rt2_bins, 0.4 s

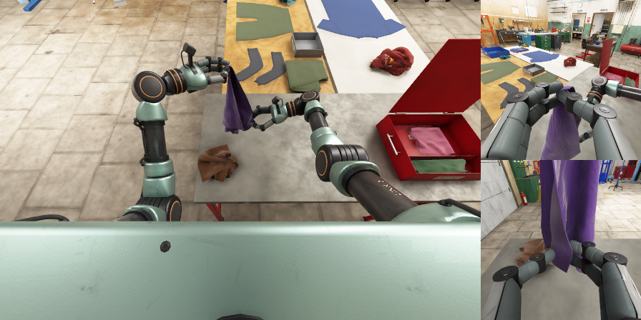R 596 -47 1048, -8 93 -36, 100 8 0, 17, tips 0 -17 143, 12 17 145, -12 18 145. L 608 44 1282, 61 -76 -21, -78 -63 0, 0, tips 0 3 142, 12 -5 144, -12 -5 145. Base. Head 0 63. Camera 118 0 1637, 45 0 -89, 0 -100 0

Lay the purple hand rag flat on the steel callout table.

0 128 128 128 128 128 128 245 128 135 126 128 123 127 128 122 127 128 128 128 128 128 128 255 128 128 128 128 128 128 128 128 128 128 128 128 128 128
